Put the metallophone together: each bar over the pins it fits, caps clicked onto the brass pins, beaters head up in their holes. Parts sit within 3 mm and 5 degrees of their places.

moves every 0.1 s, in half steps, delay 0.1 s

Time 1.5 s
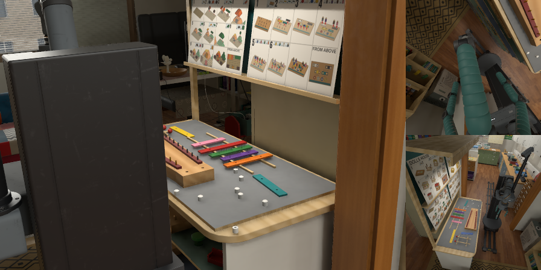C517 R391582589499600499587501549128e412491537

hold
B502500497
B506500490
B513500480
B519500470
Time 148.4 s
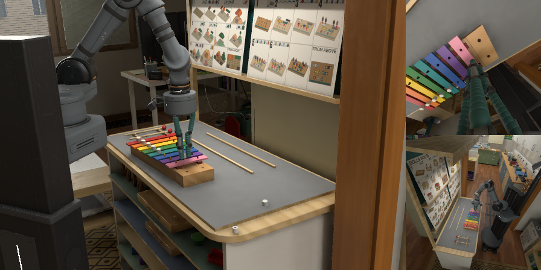C517 R477621592500600500562500421013e446497591

R435496556
R448500544
R469502528
R482500513
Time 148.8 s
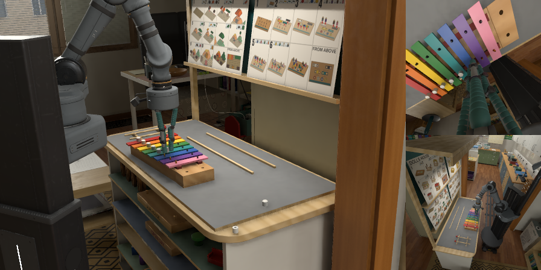C517 R466621602500600500563500422013e439495596

R493500507
hold
R500500500
hold
hold
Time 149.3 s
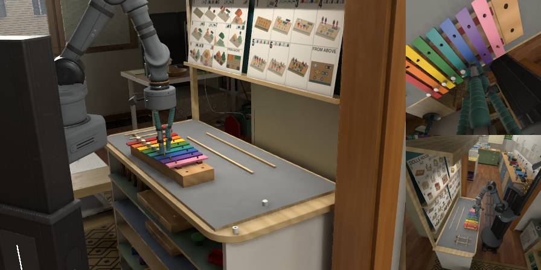C517 R464621603500600500563500422013e437495597

hold
R501504499
R503508500
R503508500
R500508500
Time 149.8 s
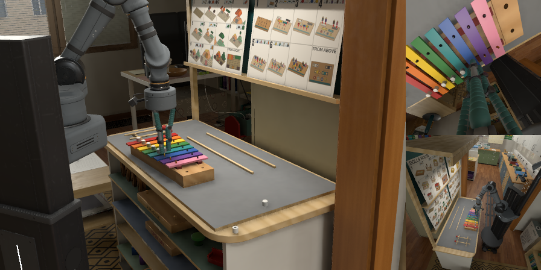C517 R465622603499600500563500422013e438496597

R500510500
R500510500
R500510500
R500510500e501510501
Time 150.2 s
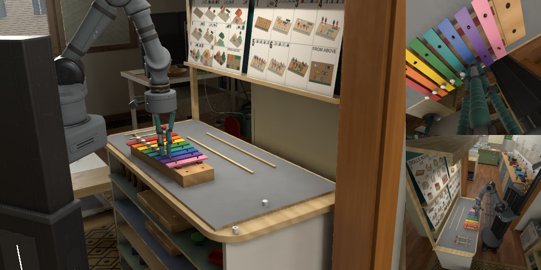C517 R465624603499600500563500422013e440497597

R500510500e499512501
R500510500
hold
R501510501
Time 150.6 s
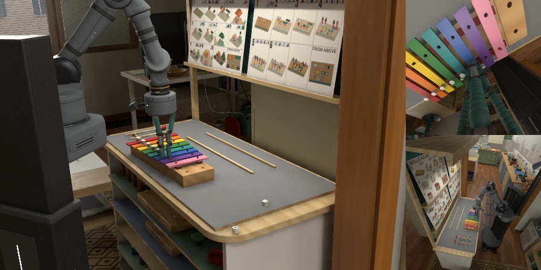C517 R464625603500600500563500422013e440498597

hold
hold
R501504501
R501498501
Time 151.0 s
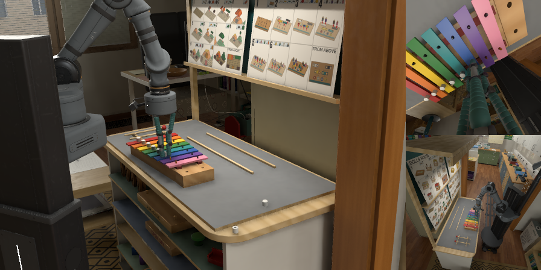C517 R464625603500600500563500422013e440498597

hold
hold
R501498501500500500510
hold
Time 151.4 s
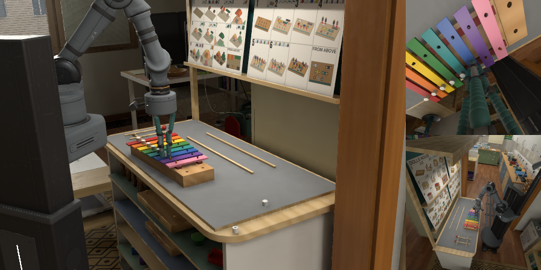C517 R465625603499600500563500422015e440498597

hold
hold
R499500499
hold
hold
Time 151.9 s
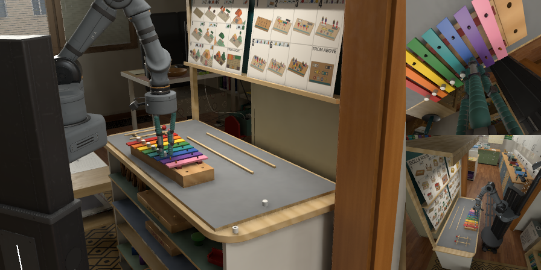C517 R465625603499600500563500422024e440498597

R500486500
R501474499
R507474493
R518482484
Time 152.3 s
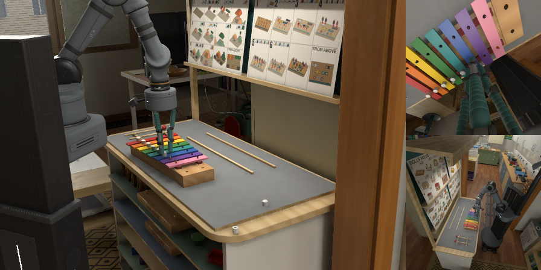C517 R465621602500600500563500422024e437496596

R542486465500504500500
R564490445500508500500
R576496435500508500500
R579504432499506501500
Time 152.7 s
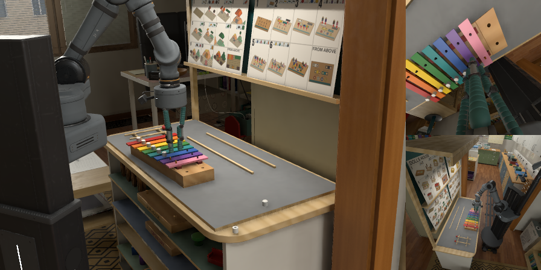C517 R478618592500600500560500420024e445496590

R577510431499506501500
R577514431500506500500
R576518429500504497500
R575520430500504497500
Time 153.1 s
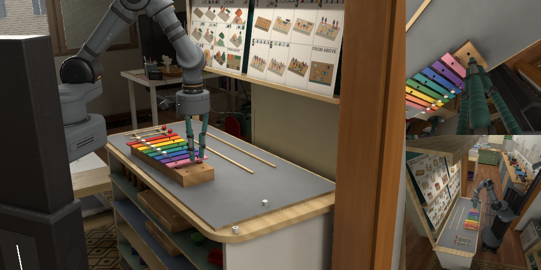C517 R493621578498600500557501418024e456500583

R573520432499506499500
R573522432499506499500
R573524429500506497500
R573522429500506497500
